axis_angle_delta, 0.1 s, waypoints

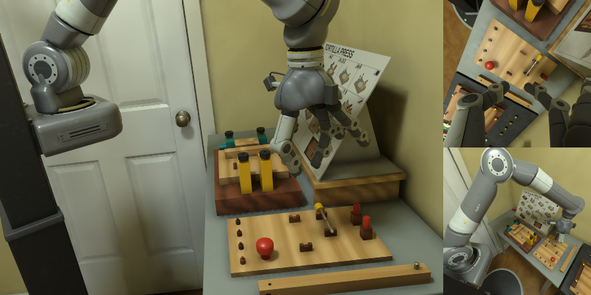R 348 -520 186, 0 1 -100, 100 -7 -1, 29, tips 0 -28 176, 30 125 157, 0 25 178, -30 125 157. Base. Camera -100 -926 461, 51 78 -36, 81 -58 -11

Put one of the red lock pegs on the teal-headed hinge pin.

position: 5.6 -5.2 -4.8; rotation: -0.80 -0.50 0.33 0.8; gripper: 2.9; thumb: 0.0 -0.1 0.0; index: 0.0 0.1 0.0; middle: 0.0 0.1 0.0; ring: 0.0 -0.1 0.1
base: 0.0 0.0 0.0
